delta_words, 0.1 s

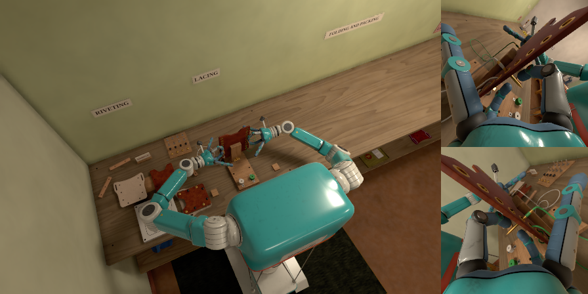R 81 1210 806, -96 15 -25, 14 99 3, 18, tips 0 -16 111, 93 0 112, 0 15 111, -96 0 108. L -48 1211 751, 84 14 53, 12 -99 8, 18, tips 0 16 111, 96 0 109, 0 -16 111, -96 0 108. Base. Camera 1379, -4 84 54, 100 5 0

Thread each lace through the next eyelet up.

R left 6 near 2 cw 2 open 1t500500500i504500496m500500500r500500500 L right 5 away 3 ccw 2 open 1t500500500i500500500m500500500r501500501 B500500500
